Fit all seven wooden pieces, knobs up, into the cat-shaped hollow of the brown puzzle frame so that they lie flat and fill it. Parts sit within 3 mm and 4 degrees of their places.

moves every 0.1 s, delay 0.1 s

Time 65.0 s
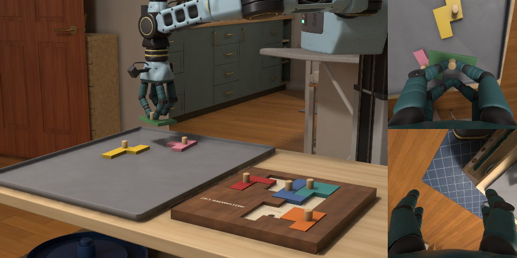C513 R474541699499600501511501401112t519434631i519566631m481566631r481434631e523497749 L478577616500600500425500566007t518511630i519488631m481496628r481506628e536507569

L530502432501465497500e537487452
L532501432501465497500
L534502432501465497500
L535502433501465498500t500481491m500521487r500479487
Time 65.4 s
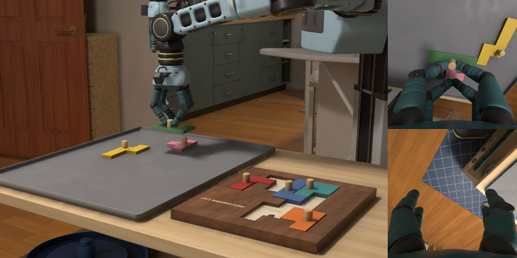C513 R474541699499600501511501401112t519434631i519566631m481566631r481434631e524497749 L489576593502600502404501529007t518511630i519488631m481496628r481506628e550505551

L537502435501465498500
L538503436501464497500
L540503437501464497500
L542503437501465498500
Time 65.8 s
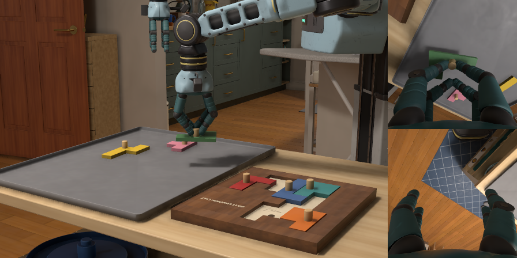C513 R474541699499600501511501401112t519434631i519566631m481566631r481434631e524497749 L503576570502600504401502485007t518511630i519488631m481496628r481506628e569505538

L544502438502465498500
L545502440502465498500
L545503441502465498500
L545504444501465498500
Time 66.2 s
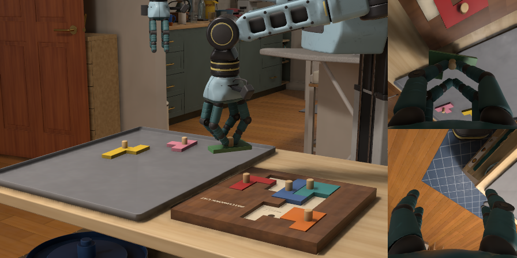C513 R474541699499600501511501401112t519434631i519566631m481566631r481434631e524497749 L519576548501600507417504445007t518511630i519488631m481496628r481506628e590506532

L540505452501468499500
L533507461501472499500e547506506
L523508472501478499500e536508506
L515510481501485499500e527507505
